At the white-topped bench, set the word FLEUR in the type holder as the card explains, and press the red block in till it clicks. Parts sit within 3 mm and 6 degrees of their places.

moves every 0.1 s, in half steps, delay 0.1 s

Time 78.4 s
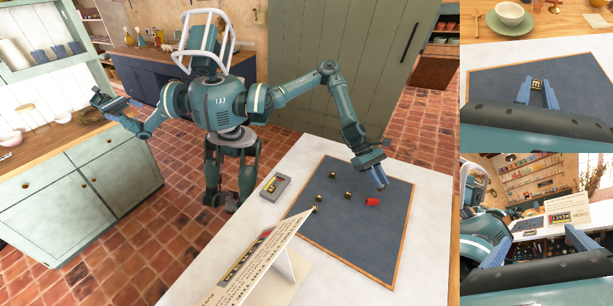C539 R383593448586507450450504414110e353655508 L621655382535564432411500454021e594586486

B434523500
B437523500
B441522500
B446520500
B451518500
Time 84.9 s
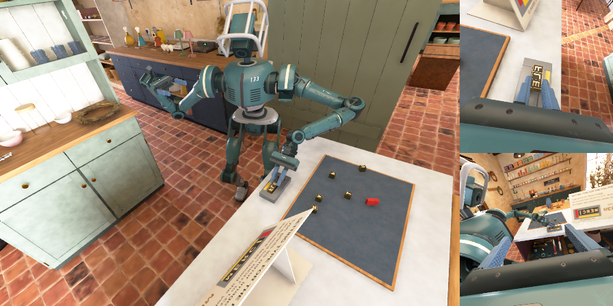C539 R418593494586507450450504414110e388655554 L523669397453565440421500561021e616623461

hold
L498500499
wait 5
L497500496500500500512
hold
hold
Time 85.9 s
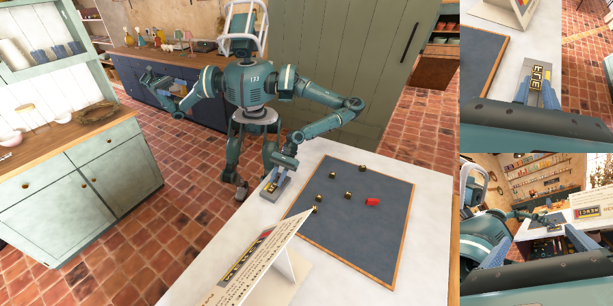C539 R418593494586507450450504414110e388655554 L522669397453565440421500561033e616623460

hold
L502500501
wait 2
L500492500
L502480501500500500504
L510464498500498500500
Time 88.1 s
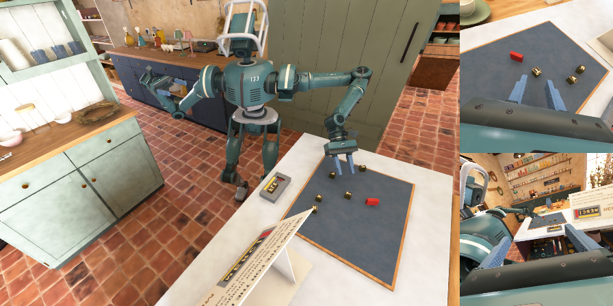C539 R418593494586507450450504414110e388655554 L598656395510563423401500487037e634600498

L607498545498466499500
L605496550498466499500
L603496554500466500500
L601496557501464498500
L597496562501464498500
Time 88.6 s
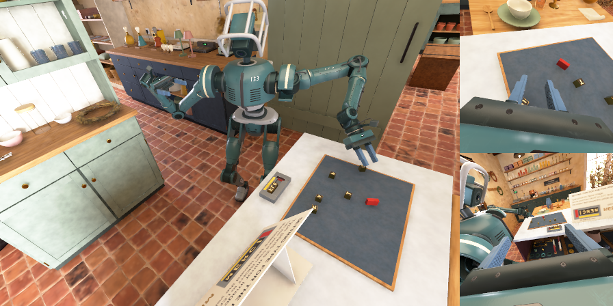C539 R418593494586507450450504414110e388655554 L626655408534562429410499457037e634592512

L595498565500466500500
L593496564498468499500
L589496564499468497500
L578498559501472498500
L568498552500476500500
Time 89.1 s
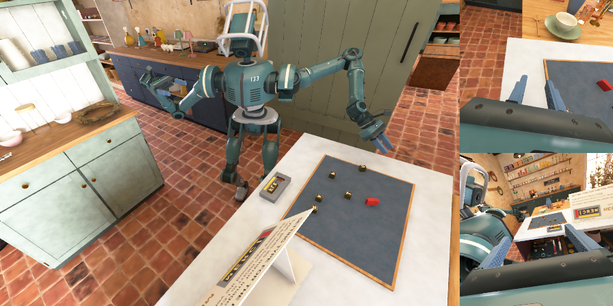C539 R418593494586507450450504414110e388655554 L651654426554562443427500431037e632588524

L555498543500480500500
L541498534500484500500
L529500523501488498500
L517500515
L508500506500498500500
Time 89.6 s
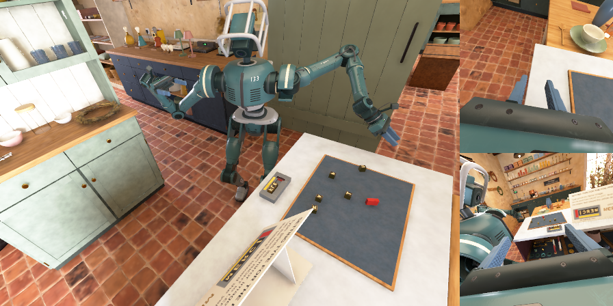C539 R418593494586507450450504414110e388655554 L662654435562561451438500421037e630586529

hold
hold
hold
B502499500
B507498500
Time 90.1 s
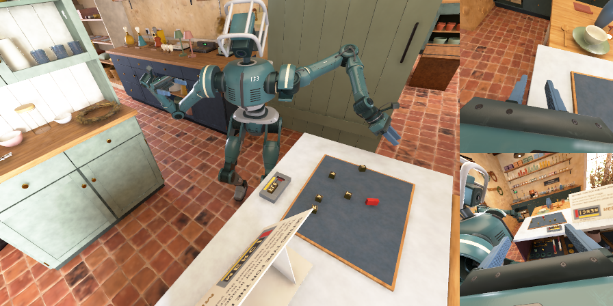C539 R418593494586507450450504414110e388655554 L663654436562561451439500421037e630586529

B514495500
B521492500
B529489500
B536487500
B543484500
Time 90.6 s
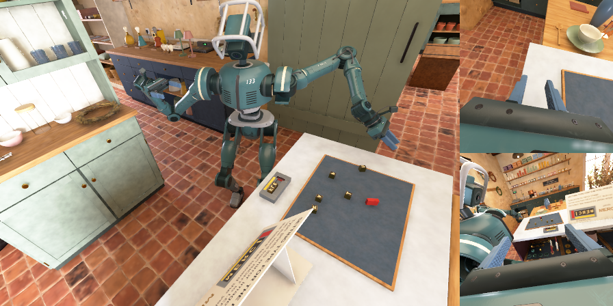C539 R410593483586507450450504414110e380655544 L655654425562561451439500421037e622586518

B548482500
B553480501
B557479501
B561477500
B564476500
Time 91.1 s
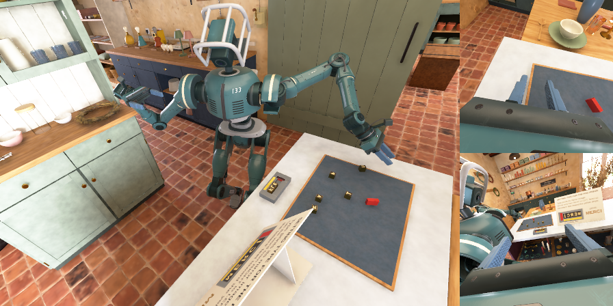C539 R391593459586507450450504414110e361655519 L636654401562562452439500421037e603586494

B566475500
B567475500
B568475500
B567475500
B566476500
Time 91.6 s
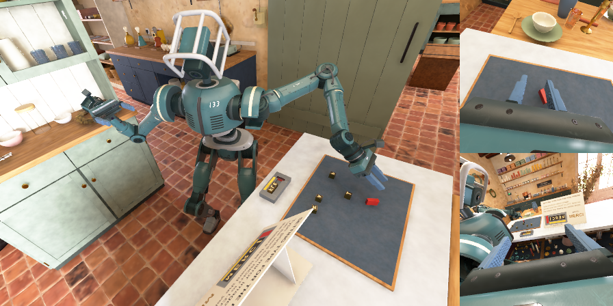C539 R367593428586507450450504414110e337655489 L612654370562562452439500421037e579586464

B564476501
B561477501
B557479500
B553481500
B548482500
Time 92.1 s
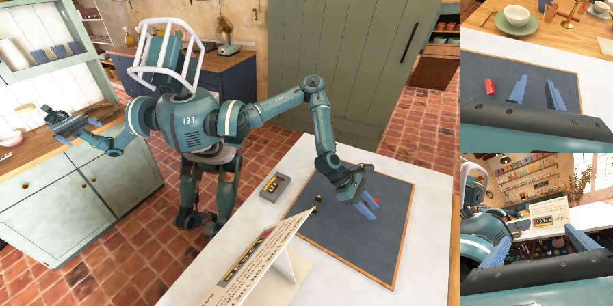C539 R346593401587507450450504413110e316655461 L591654343562561452439500421037e558586437

B542484500
B535487500
B529489500
B522492500
B515495500
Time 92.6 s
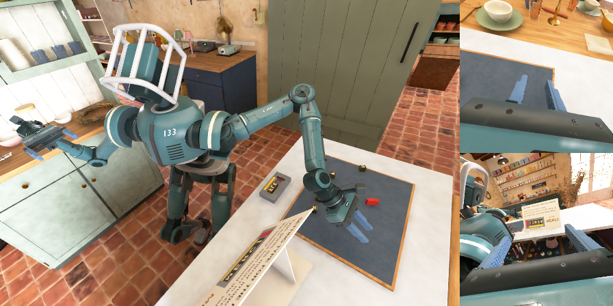C539 R334594386587507450450504413110e304655446 L579654328562562452439500421037e546586421

B507498500
hold
hold
hold
hold
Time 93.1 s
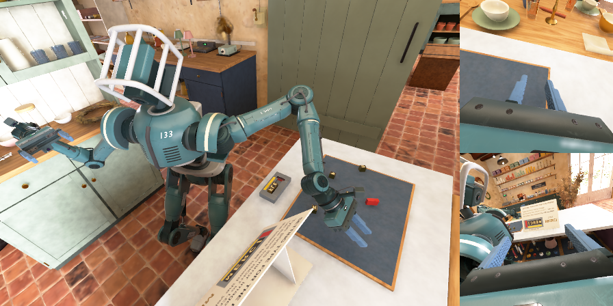C539 R333593384587507450450504413110e303655445 L578654327562562452439500421037e545586420

L508500506500496500500
L520500514500490500500
L537500525500480500500
L554502536500470500500
L572502549501460498500
L583502562499452497500
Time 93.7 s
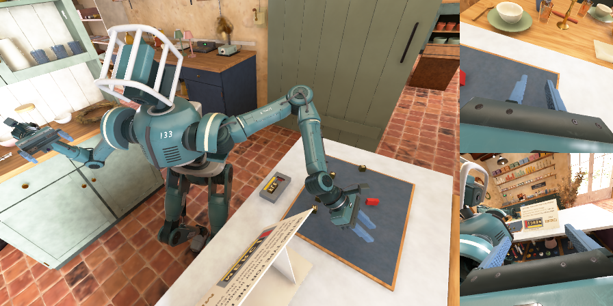C539 R333593384587507450450504413110e303655445 L588654333570562463454500411037e546587420

L586502574499446497500
L585502580500444500500
L579502584501444498500
L570502589501442498500
L559502592499442497500
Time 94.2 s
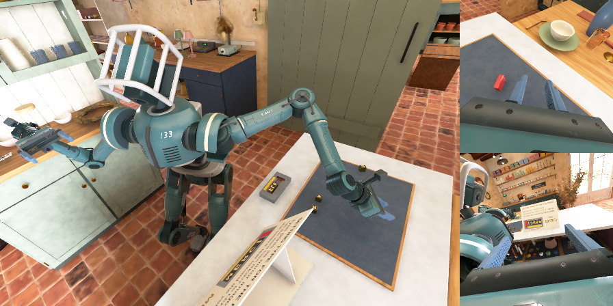C539 R333593384587507450450504413110e303655445 L609655354579561502502500400037e547588417

L552500593499444497500
L543500593501444498500
L535502591503442499500e505516485
L525502589501442498500e509524482
L519502588501444498500
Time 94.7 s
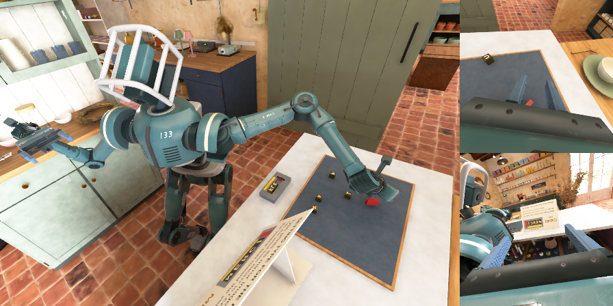C539 R333594384587507450450504413110e303655445 L621656379568560542553500415037e548592413

L512502584501444498500
L505500579501444498500
L500500572501444498500
L496502567501446498500
L491502558500450500500
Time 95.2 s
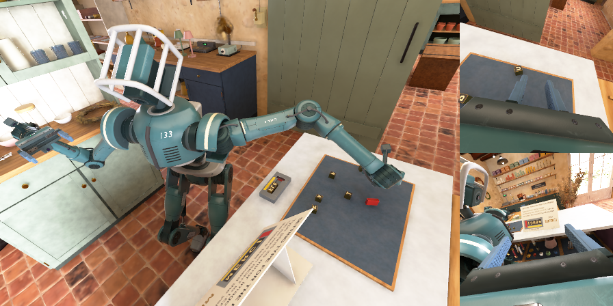C539 R333593384587507450450504413110e303655445 L623657400538559571588500453037e550597406

L489504548500456500500
L491510540500466500500
L496514536503476499500e502528483
L498514526503486499500e500526496
L499512515500494500500e501512498
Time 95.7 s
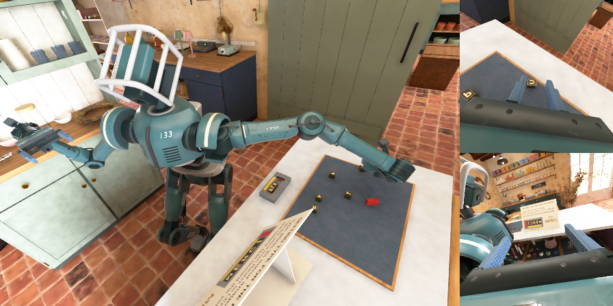C539 R333593384587507450450504413110e303655445 L621659412513558580599500484037e551604401

hold
L501502503
hold
hold
hold
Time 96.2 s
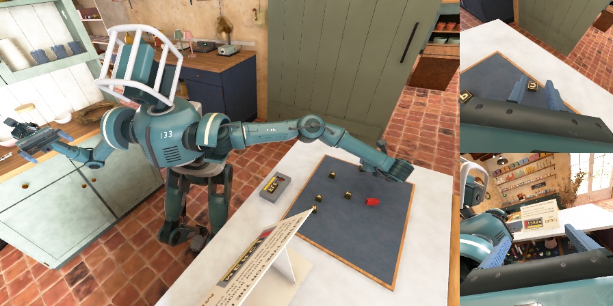C539 R333593384587507450450504413110e303655445 L621661413512559580599500486037e551604400

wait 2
L501504503500498500497
L500512504500496500497
L498524508500496500500
L499530511500494500500
L502532510
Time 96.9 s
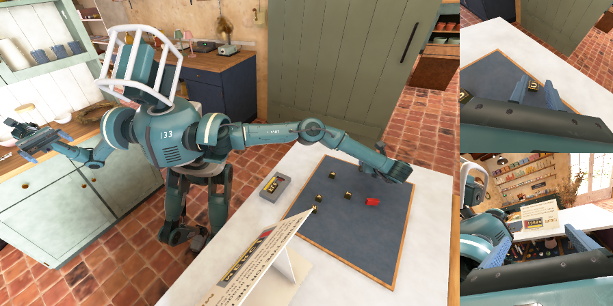C539 R333593384587507450450504413110e303655445 L621665415509559581599500489034e551607398

L502528505
L502520505501500498500
L500512504
L500506500
L500502500
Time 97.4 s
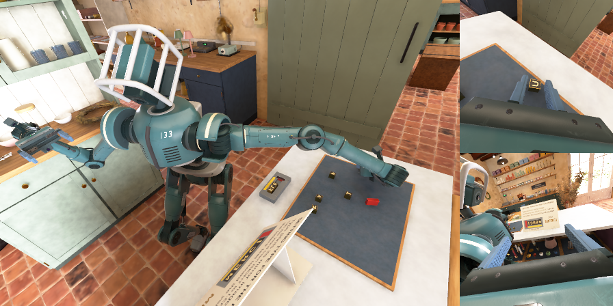C539 R333593384587507450450504413110e303655445 L621670416508558581599499490034e550611396

hold
hold
hold
L500500500500500500478
hold
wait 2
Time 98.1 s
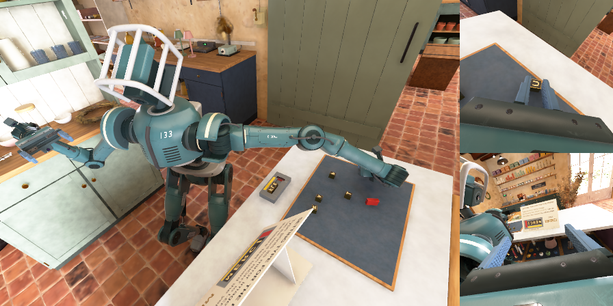C539 R333593384587507450450504413110e303655445 L621670416508558581599500490021e550611396

hold
hold
L500492500
L500480500
L502464496499504502500
L504454488501512503500
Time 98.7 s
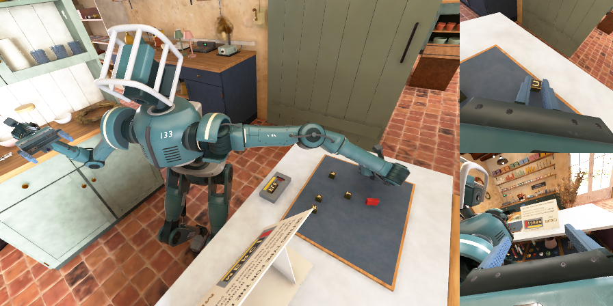C539 R333593384587507450450504413110e303655445 L621666416509559580599500489021e551608398

L511458470502528501500
L515470452500542500500e498458539
L519482440500552500500
L521492436500554500500
L517498435500556500500
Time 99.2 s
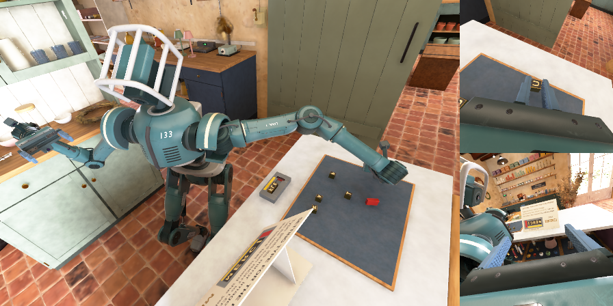C539 R333593384587507450450504413110e303655445 L625658403539558571588500452021e550597406

L512498432500556500500
L506498429500556500500
L502498425499554502500e495486524
L496498422499554502500
L491498420500556500500
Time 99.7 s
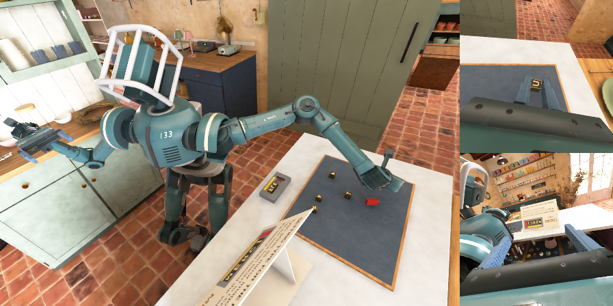C539 R333593384587507450450504413110e303655445 L627658384569559543553500415021e548591413

L483498418500556500500
L476498414499556502500
L467498414500556500500
L456498413500556500500e494494521
L445498414500556500500
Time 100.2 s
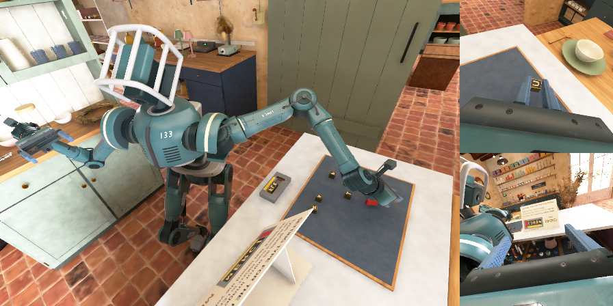C539 R333593384587507450450504413110e303655445 L619657361581558503503500400021e546587417

L438496418500554500500
L430498420501554503500
L424498424501556503500
L420498427500556500500
L416496427498556499500
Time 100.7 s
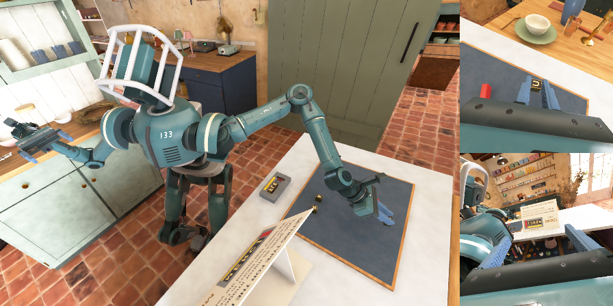C539 R333593384587507450450504413110e303655445 L601656339572559463454500411021e544585422

L412498429499554502500
L412498434499552502500
L419498442500548500500
L429498449500542500500e503508499
L442498460500534500500e504514502
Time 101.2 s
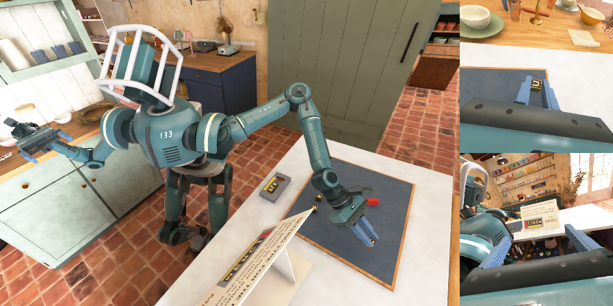C539 R333593384587507450450504413110e303655445 L579655323548558435419500441021e544585423

L453498468499526502500e504516502
L469498478499518502500e503512504
L480498486500512500500e503508499
hold
hold
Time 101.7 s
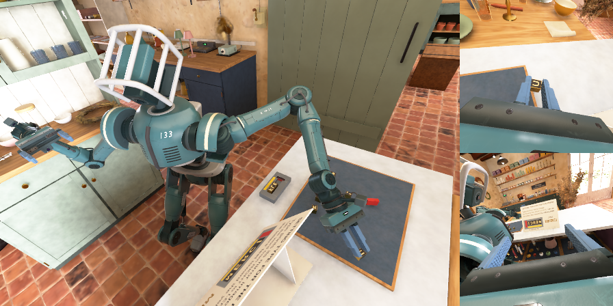C539 R333593384587507450450504413110e303654445 L571655317537558428411500454021e545588423

L500500500
L500500500
B499500500
B496501500
B490504500
B483507500
B476509500
